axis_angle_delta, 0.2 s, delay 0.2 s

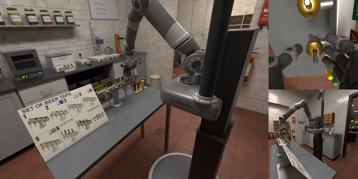R 585 -38 1016, 1 0 -100, 100 -9 1, 49, tips 0 -37 176, 30 34 178, 0 35 178, -30 35 178. Base. Camera -190 668 1392, 66 -62 -42, -70 -71 -6

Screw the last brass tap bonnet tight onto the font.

position: 0.1 -0.1 0.1; rotation: -0.01 0.00 1.00 50.8; gripper: 4.8; thumb: 0.0 0.0 0.0; index: 0.0 0.0 0.0; middle: 0.0 0.0 0.0; ring: 0.0 0.0 0.0
base: 0.0 0.0 0.0
